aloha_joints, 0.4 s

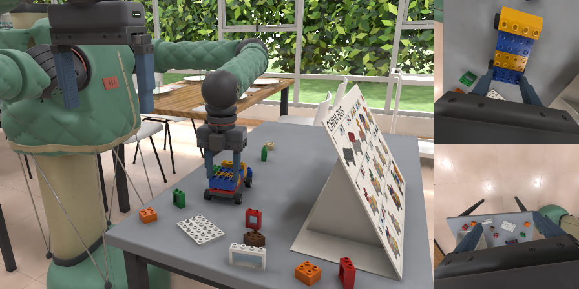R joints 133 85 -109 100 -83 112 -73, 598 -699 1065, 0 0 -100, -100 3 0, 107. L joints 93 -5 -94 85 -87 85 -2, 649 -349 814, 0 0 -100, 100 -4 0, 56. Torso joints 494. Base. Camera 874 -1083 1154, -29 90 -32, 95 30 -2
[1.617, -0.093, -1.647, 1.483, -1.527, 1.489, -0.033, 0.51, 2.316, 1.490, -1.906, 1.747, -1.447, 1.960, -1.273, 0.98, 0.494, 0.000, 0.000, 0.000]

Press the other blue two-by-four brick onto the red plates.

[1.601, -0.096, -1.662, 1.478, -1.542, 1.475, -0.036, 0.41, 2.314, 1.488, -1.907, 1.743, -1.446, 1.958, -1.275, 0.98, 0.493, 0.000, 0.000, 0.000]
